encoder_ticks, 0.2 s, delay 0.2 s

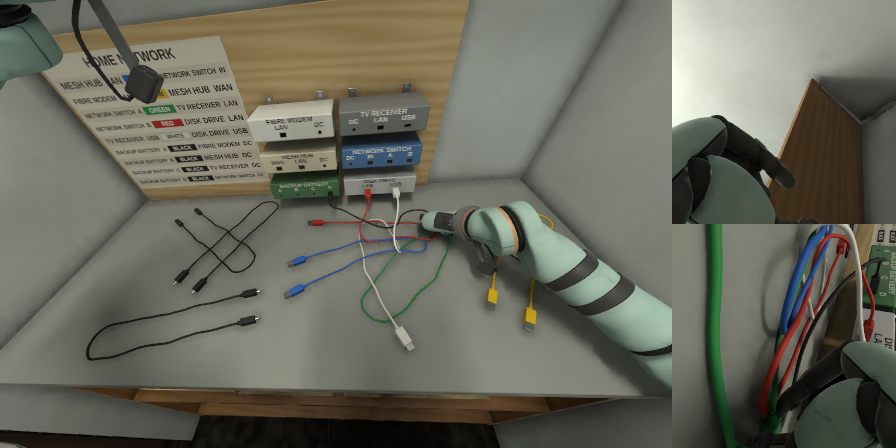R joints 68 41 -41 95 -149 58 123, 678 -60 10, 73 -7 -68, 10 100 0, 6, tips 12 26 105, 12 54 106, 5 36 62. L joints 93 101 -32 127 28 -18 27, 505 181 501, 97 -13 21, 21 88 -42, 16, tips 13 -19 104, 13 -59 105, 5 -36 62. Torso joints 114. Base. Head 17 27. Camera 244 28 416, 67 25 -70, 27 -96 -9
2820,2511,1581,3131,348,2706,3445,6,12,26,105,12,54,106,5,36,62,3111,3198,1688,3489,2363,1840,2354,16,13,-19,104,13,-59,105,5,-36,62,114,0,0,2048,2238,2358

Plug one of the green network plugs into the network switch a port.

2837,2519,1578,3136,355,2719,3450,0,13,36,103,15,40,103,5,36,60,3114,3199,1687,3488,2367,1840,2352,16,13,-19,104,13,-59,105,5,-37,62,114,0,0,2048,2238,2358
